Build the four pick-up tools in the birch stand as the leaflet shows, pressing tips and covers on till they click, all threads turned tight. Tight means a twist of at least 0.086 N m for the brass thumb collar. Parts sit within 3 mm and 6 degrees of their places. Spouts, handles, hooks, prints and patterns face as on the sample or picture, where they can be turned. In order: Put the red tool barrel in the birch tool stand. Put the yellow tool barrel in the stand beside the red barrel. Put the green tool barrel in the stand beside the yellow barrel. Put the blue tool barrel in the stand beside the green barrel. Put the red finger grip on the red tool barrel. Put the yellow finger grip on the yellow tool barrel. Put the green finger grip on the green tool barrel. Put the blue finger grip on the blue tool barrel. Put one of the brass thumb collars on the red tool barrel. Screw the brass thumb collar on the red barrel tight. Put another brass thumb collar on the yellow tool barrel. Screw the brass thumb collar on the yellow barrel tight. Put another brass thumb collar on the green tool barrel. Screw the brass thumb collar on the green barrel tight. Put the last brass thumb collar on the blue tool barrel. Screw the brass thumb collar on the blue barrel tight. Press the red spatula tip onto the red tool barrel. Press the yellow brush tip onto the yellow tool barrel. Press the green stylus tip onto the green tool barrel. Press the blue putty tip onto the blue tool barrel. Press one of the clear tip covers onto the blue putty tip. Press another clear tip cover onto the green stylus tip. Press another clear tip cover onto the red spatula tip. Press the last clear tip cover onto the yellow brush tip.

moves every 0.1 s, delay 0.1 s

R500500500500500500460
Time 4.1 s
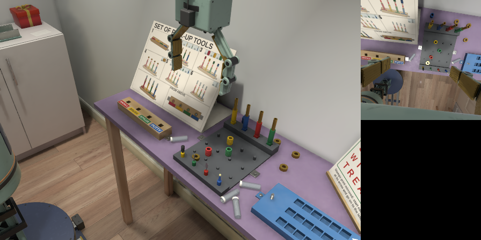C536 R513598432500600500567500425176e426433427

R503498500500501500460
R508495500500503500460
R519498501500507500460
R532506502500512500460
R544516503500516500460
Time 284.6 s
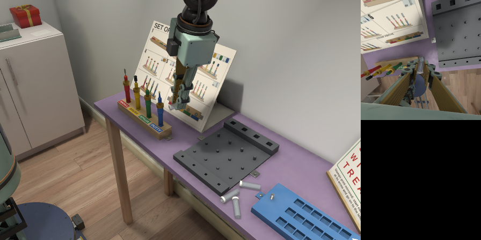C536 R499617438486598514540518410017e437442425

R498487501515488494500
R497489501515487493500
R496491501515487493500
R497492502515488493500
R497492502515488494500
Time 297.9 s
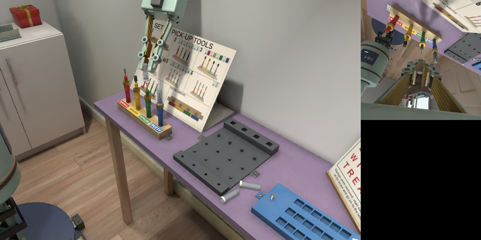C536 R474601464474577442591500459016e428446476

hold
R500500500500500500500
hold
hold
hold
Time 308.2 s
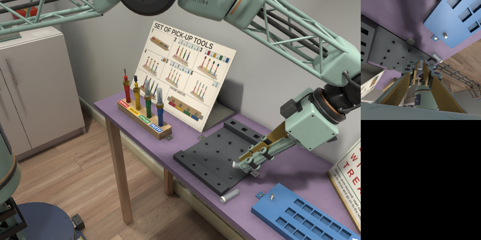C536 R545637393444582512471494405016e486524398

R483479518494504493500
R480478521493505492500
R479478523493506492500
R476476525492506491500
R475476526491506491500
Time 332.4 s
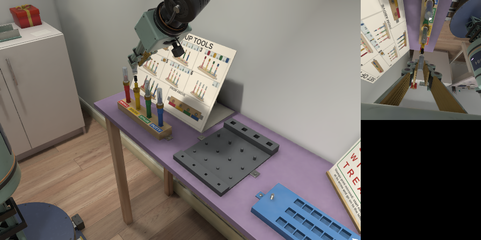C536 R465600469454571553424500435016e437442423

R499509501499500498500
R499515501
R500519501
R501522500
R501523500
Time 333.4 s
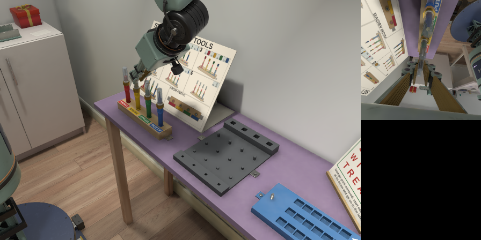C536 R465614470455572553424501434016e446450424

R500508500
R499510501
R499511501
R499511502
hold
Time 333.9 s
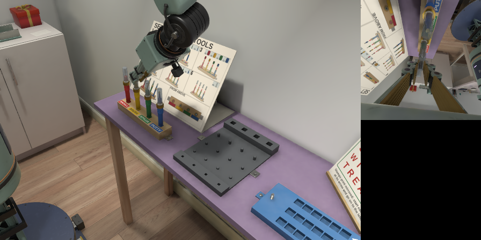C536 R465615469454571554424501434016e447451423

hold
R499507501
R500503500
R500499500
R500497500
R500496500
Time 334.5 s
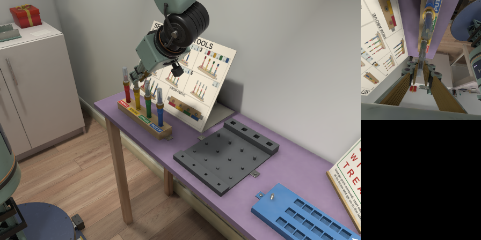C536 R465615469455571553424501435016e446451423

hold
hold
R500500500
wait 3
R500502500
R500503500500500500512
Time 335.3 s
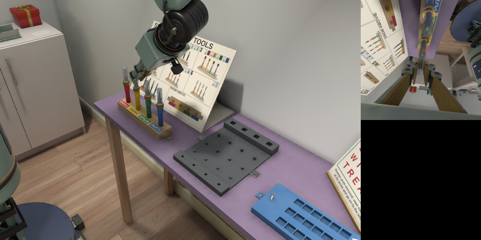C536 R465614469455572553424501435016e445450424

R500503500
hold
hold
R501499499
R503492497
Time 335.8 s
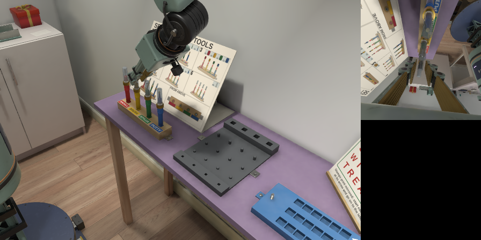C536 R465615469455572553424501435028e446450424

R504482494500500500522
R502466489
R499455486
R494452486
R490459488
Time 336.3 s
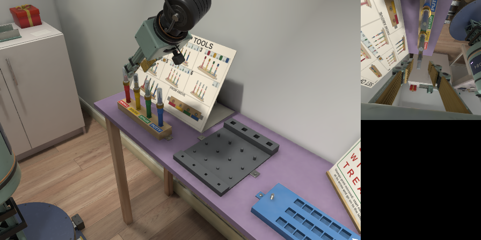C536 R465602465456572553424501435050e438442421

R490471491
R493482495
R497492499500499501500
R499498500
hold
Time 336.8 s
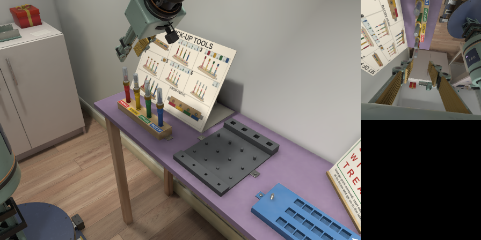C536 R462588461456573553424501435050e426433419

hold
hold
hold
hold
hold
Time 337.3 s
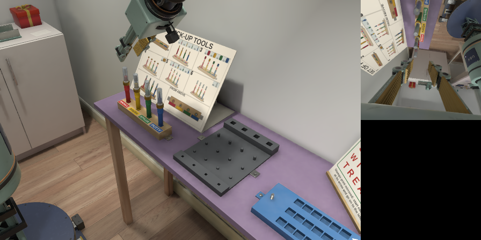C536 R462588461455572552425501434050e427434419

hold
hold
hold
hold
hold
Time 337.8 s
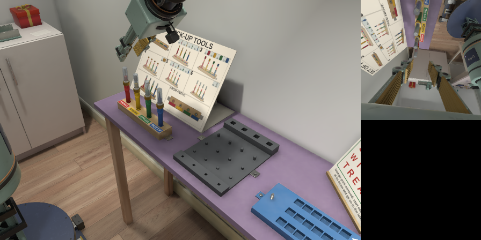C536 R462588461455572552425501434050e427434419

done
